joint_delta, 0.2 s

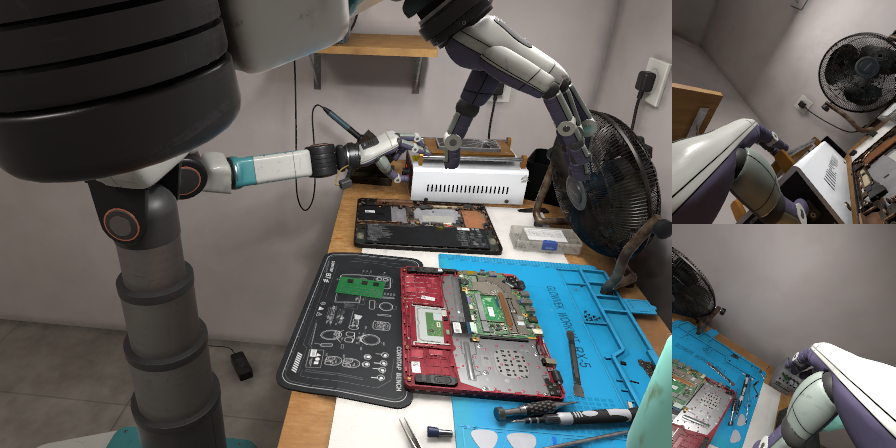R joints 96 56 -83 129 -123 89 -100, 490 -170 1086, 7 -1 -100, 99 -14 7, 93, tips 15 -10 122, 21 103 119, 4 105 123, -13 105 119, -28 101 98. L joints -15 4 35 102 -57 19 65, 432 462 840, 81 28 -52, -53 -5 -85, 66, tips 15 -6 122, 24 -87 123, 7 -87 123, -9 -32 78, -18 -32 70. Torso joints 421. Camera 369 -651 1252, -10 88 -46, 99 12 2

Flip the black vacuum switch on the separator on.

R500500500499500500499500 L501500500498500501499495t501495500i500502500m500503500r500501499l500500500
